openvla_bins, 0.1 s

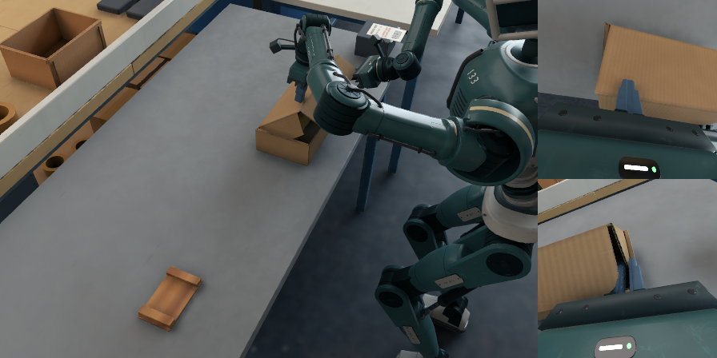R 208 -301 1608, -78 1 62, 49 -60 63, 8. L 80 -213 1419, -12 64 76, 47 -64 61, 0. Base. Camera 1046, -1 -70 -72

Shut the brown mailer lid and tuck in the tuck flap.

128 128 128 128 128 128 32 128 128 128 128 128 128 0 128 128 128
